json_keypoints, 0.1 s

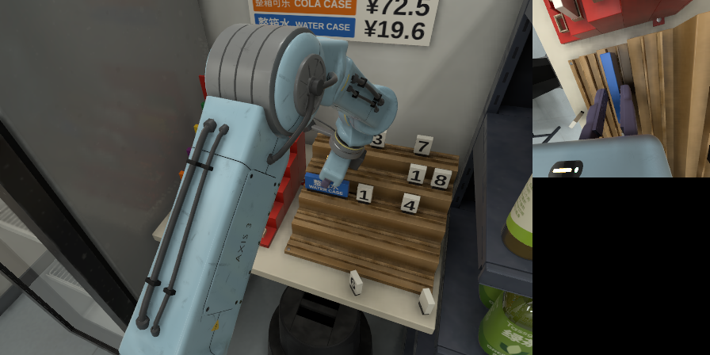R 623 -22 140, 0 34 -94, 100 0 0, 20. Base. Camera 78 -176 678, 63 36 -69, 41 -91 -11
{"arm": {"points": [623.2, -62.8, 252.9, 603.0, -21.8, 140.2, 642.9, -21.8, 140.1]}, "base": [0.0, 0.0, 0.000]}

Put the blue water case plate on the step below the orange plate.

{"arm": {"points": [621.5, -62.9, 242.4, 601.3, -22.0, 129.6, 641.2, -21.9, 129.5]}}
